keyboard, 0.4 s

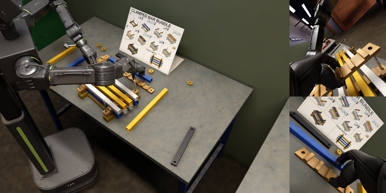R -70 1130 1153, 0 100 -1, 67 0 74, 38, tips 12 14 105, 20 65 106, 5 65 105, -8 34 56, -18 32 50. L -328 1011 1131, 15 97 -17, -68 23 69, 25, tips 12 -20 104, 20 -57 105, 5 -58 105, -9 -36 47, -18 -35 43. Base. Camera 1190, -2 75 66, 100 2 0

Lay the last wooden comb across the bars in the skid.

L> d1 f3 s1 i5 j5 x15 middle 0 -1 1 ring 0 -1 0
